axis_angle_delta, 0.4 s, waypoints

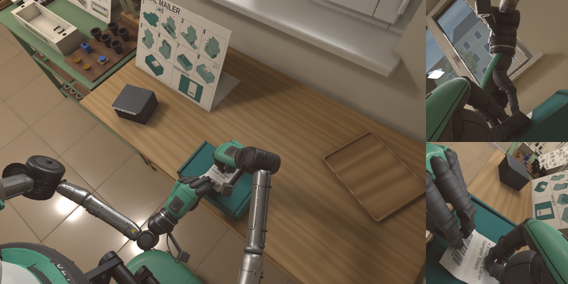R 522 9 84, 1 6 -100, 6 100 6, 0, tips 16 44 123, 24 50 125, 6 49 124, -10 42 57, -22 42 52. L 451 11 97, 87 1 -49, -49 7 -87, 0, tips 15 -37 124, 23 -49 125, 6 -48 125, -10 -43 56, -22 -42 51. Base. Camera 267 -259 870, 33 39 -86, 65 -75 -9

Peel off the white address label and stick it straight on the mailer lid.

right position: -0.1 -0.1 -0.6; rotation: -0.85 0.53 0.08 0.3; thumb: 0.0 1.0 -0.3; index: -0.2 -0.5 -0.2; middle: 0.0 -0.4 -0.2; ring: 0.0 0.0 0.0; little: 0.0 0.0 0.0
left position: 0.1 -0.1 0.3; rotation: -0.69 0.11 -0.71 0.1; gripper: 0.2; thumb: 0.0 0.3 0.0; index: 0.0 -0.3 0.0; middle: 0.0 -0.3 0.0; ring: 0.0 0.1 0.0; little: 0.1 0.0 0.0
base: 0.0 0.0 0.0
